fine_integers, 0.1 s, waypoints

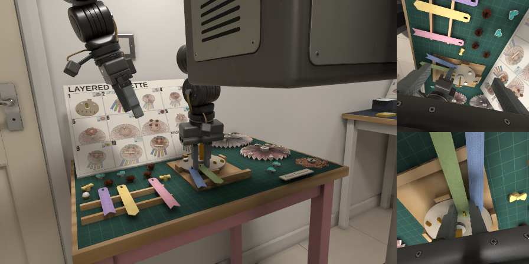R 431 23 35, 14 -2 -99, 10 100 0, 22. L 456 192 203, 1 -31 -95, 100 3 1, 110. Base. Camera -167 301 279, 89 -41 -22, -43 -90 -5
43142,2287,3476,1475,29968,-145,2172,45560,19206,20328,20149,20727,-3192,11000,0,0,0

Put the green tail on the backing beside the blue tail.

43125,2276,3520,1370,29972,-125,2472,45525,19168,20325,20148,20727,-3192,11000,60,0,-5
